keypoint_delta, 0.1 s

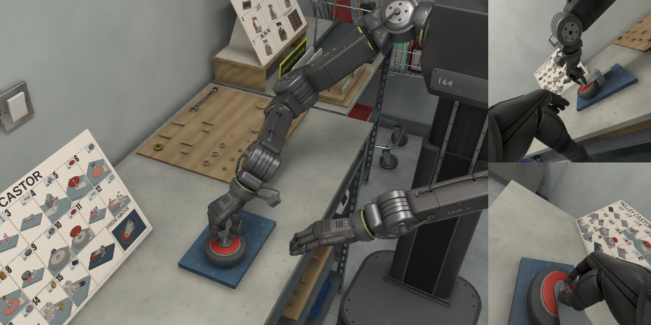R -45 867 846, 0 100 0, -90 0 -44, 7, tips 12 25 105, 13 53 105, 5 38 59, -8 34 52, -18 34 48. L 152 822 760, -29 96 3, 95 29 -11, 81, tips 13 10 103, 18 -89 104, 3 -90 105, -11 -90 102, -24 -88 86. Base. Camera 938, 0 61 79, 100 0 0

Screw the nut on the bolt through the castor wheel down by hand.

R500500500496500498504500502t492501500i508499500m500500499r500500500l500500500 L500500500 B500500500
